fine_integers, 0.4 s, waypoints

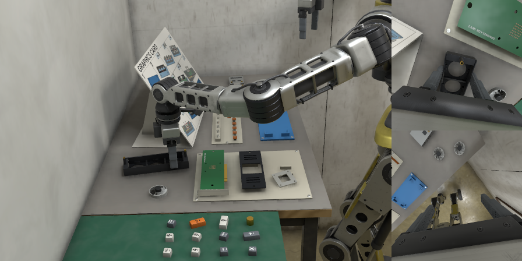R 347 -207 235, 0 0 -100, 0 -100 0, 110. L 518 434 25, 0 0 -100, -61 79 0, 61. Base. Camera -186 1391 722, 48 -75 -46, -86 -51 -7
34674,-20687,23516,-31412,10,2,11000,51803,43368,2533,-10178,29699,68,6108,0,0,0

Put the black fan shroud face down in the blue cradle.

34661,-20697,23521,-31410,9,-2,11000,49370,40291,6605,-12209,28859,18,5121,-8,0,0
